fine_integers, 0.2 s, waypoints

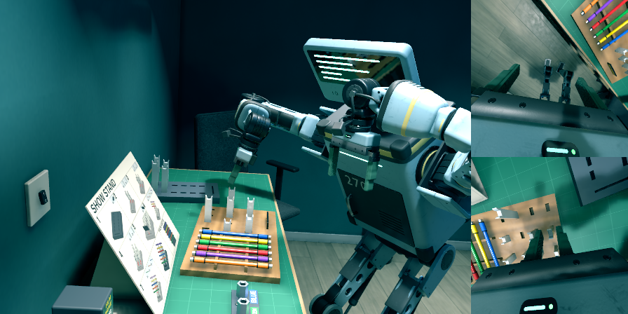R 434 -315 136, 29 -19 -94, -58 -82 -1, 26. L 398 169 289, 0 0 -100, 0 -100 0, 110. Base. Camera 1175 856 601, -52 -81 -27, -85 52 6
43381,-31472,13604,28579,-9129,5117,2631,39807,16883,28948,31404,25,1,11000,0,0,0

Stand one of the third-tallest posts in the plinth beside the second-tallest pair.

43362,-31424,12957,28532,-9097,5097,2631,39806,16886,28945,31405,25,0,11000,11,3,1
